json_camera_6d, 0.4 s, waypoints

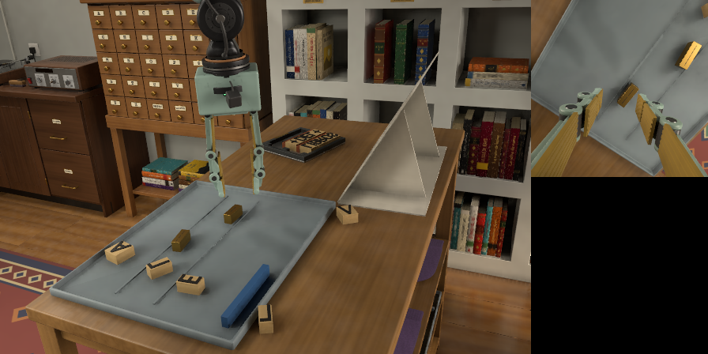R -57 11 1065, 7 90 42, -100 9 -2, 59. Camera 533, -6 -91 -41
{"arm": {"position": [-0.057, 0.011, 1.065], "rotation": [0.055, 0.418, -0.907, -0.996, 0.086, -0.021], "gripper": 0.059}}

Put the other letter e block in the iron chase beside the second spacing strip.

{"arm": {"position": [-0.094, 0.066, 0.957], "rotation": [-0.135, 0.408, -0.903, -0.989, -0.003, 0.147], "gripper": 0.059}}
